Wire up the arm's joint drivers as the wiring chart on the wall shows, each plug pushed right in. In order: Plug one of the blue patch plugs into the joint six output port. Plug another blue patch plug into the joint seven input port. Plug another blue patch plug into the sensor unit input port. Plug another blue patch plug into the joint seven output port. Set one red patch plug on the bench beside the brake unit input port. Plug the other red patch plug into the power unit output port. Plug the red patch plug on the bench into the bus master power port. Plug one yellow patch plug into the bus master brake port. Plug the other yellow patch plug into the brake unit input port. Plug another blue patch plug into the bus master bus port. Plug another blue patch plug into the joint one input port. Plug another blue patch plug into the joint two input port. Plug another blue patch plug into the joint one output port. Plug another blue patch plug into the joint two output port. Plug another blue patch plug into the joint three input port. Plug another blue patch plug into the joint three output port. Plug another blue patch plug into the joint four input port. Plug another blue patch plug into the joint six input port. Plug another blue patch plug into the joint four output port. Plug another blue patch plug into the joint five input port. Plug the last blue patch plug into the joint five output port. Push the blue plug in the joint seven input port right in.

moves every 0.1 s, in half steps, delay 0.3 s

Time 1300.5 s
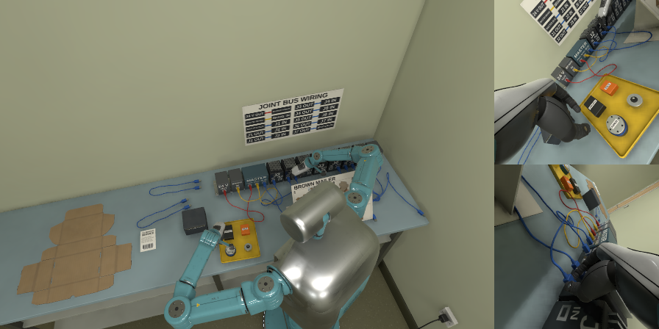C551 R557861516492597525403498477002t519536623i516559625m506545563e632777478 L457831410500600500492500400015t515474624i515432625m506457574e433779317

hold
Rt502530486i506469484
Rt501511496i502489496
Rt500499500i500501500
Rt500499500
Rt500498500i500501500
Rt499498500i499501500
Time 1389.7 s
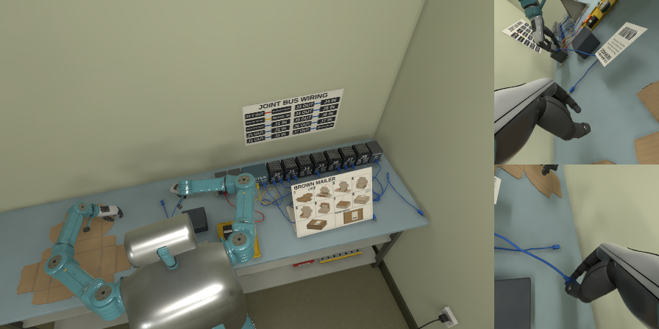C551 R402838474513598518417501556003t515534623i516560625m506545563e488781446 L319843448492598517410500457014t515474625i515433626m507457574e309787363

R453500487502490501500 B500499477
R453500487502490501500i503484494 B500499477
R454500489500490500500 B500499477
R455500488500490500500 B500499478
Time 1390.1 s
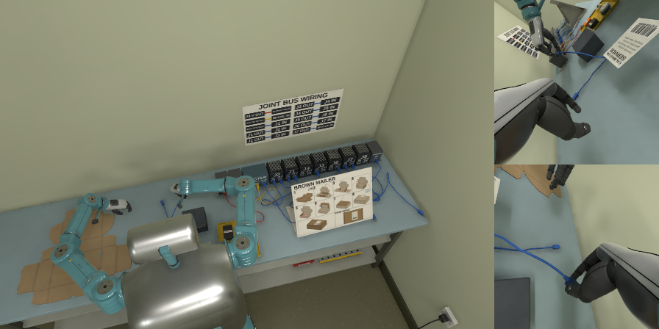C551 R402838474512598518417501556003t515534623i516560625m506545563e488781442 L328843457493598517407500464014t515474625i515433626m507457574e311786372

R456498486500492500500 B500499479
R458500487500492500500 B500499479
R458500490500492500500 B500500479
R460500491500492500500e465496497 B501500480
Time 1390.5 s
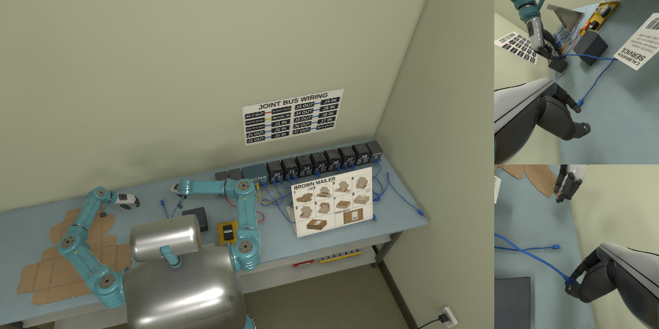C551 R402838474512598518417500556003t515534623i516560625m506545563e487782438 L337843464495598517404500471014t515474625i515433626m507457574e314786381

R461500489500492500500e467494499 B501499481
R463500491502492501500 B500499482
R465500490502492501500 B500499483
R465498490500492500500 L500498500 B500499484
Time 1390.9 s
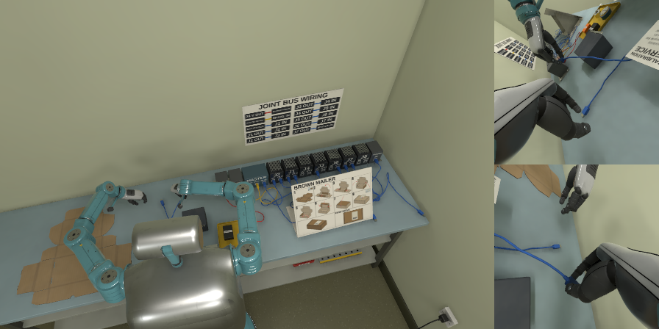C551 R402838474513598518417501556003t515534623i516560625m506545563e486782435 L346843470496598518403500477014t515474625i515433626m507457574e318786389

R467500491500494500500 B500500484
R470500494500494500500 B500500485
R471500492500494500500 B500499486
R473500493500494500500 B500499487
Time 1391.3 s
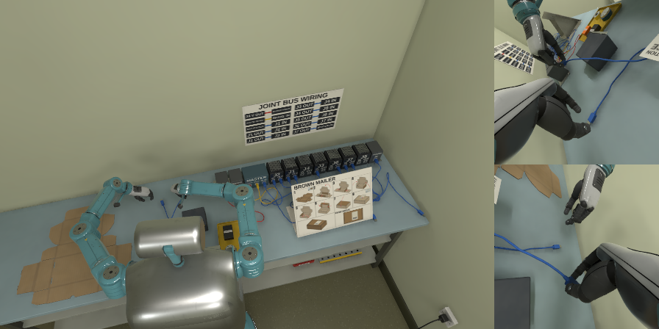C551 R402838474513598518417500555003t515534623i516560625m506545563e485782432 L354843475497598518402500482014t515474625i515433626m507457574e321786395

R477500494 B500500488
R477500494500496500500 B500500490
R479500495500496500500 B500500491
R483500496500496500500 B500499491
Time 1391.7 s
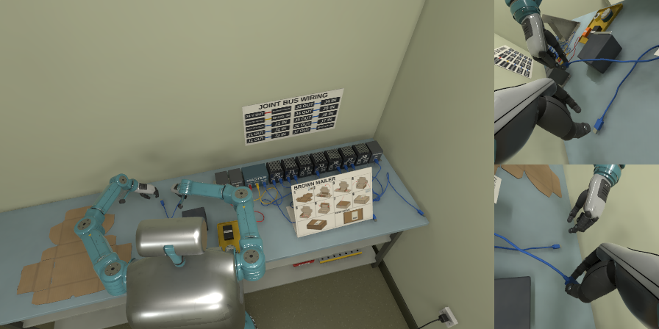C551 R402838474513598518417500556003t515534623i516560625m506545563e484782429 L360843478497598518401500487014t515474625i515433626m507457574e324786400

R485500497 B500499492
R488500496499498502500 B500500494
R490500497500498500500 B500500495
R491500499500498500500 B500500496
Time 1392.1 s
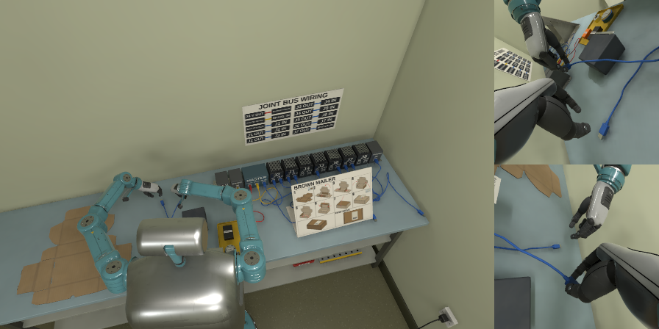C551 R402838474513598518417501556003t515534623i516560625m506545563e484782427 L364843480498598518401500489014t515474625i515433626m507457574e326786404

R496500499
R498500499 B500500499
Rt503515495
hold
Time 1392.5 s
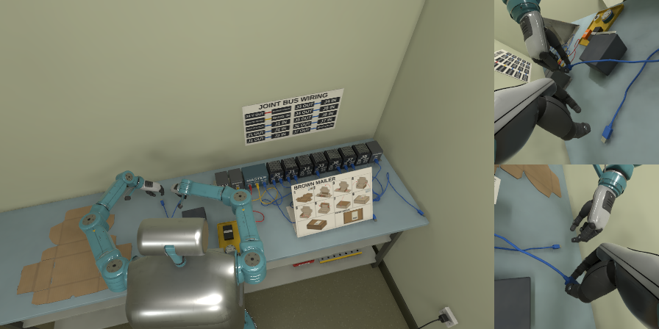C551 R402838474512598518417500556003t515534623i516560625m506545563e483782426 L366843481498598518400500491014t515474625i515433626m507457574e328786405

R500500500
hold
hold
hold
